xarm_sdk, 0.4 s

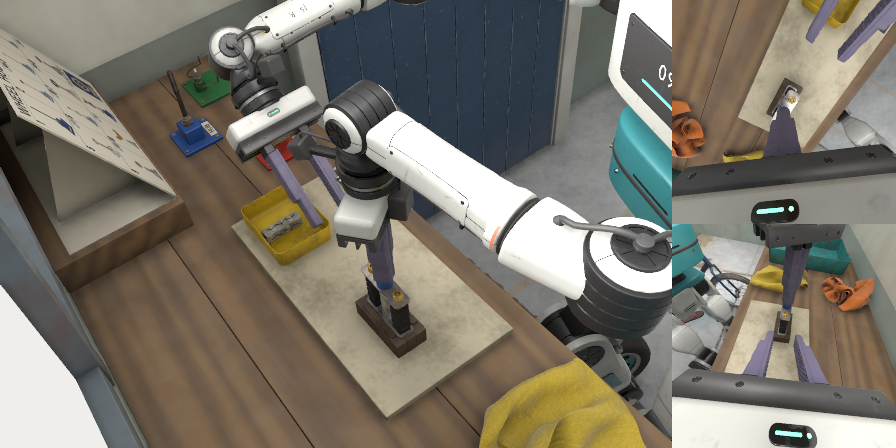R 555 -123 154, -25 75 -62, 95 33 0, 36. L 514 -4 138, 0 0 -100, -57 -82 0, 0. Camera 635 570 876, -8 -67 -73, -95 27 -14
right.set_servo_cartesian([554.6, -123.0, 154.0, 179.6, -52.0, 109.3])
right.set_gripper_position(240)
left.set_servo_cartesian([514.2, -4.0, 138.2, -180.0, 0.3, -35.0])
left.set_gripper_position(0)

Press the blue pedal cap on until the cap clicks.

right.set_servo_cartesian([554.7, -122.9, 154.2, 179.6, -52.0, 109.3])
left.set_servo_cartesian([511.4, -1.1, 123.1, -179.6, 1.4, -35.0])
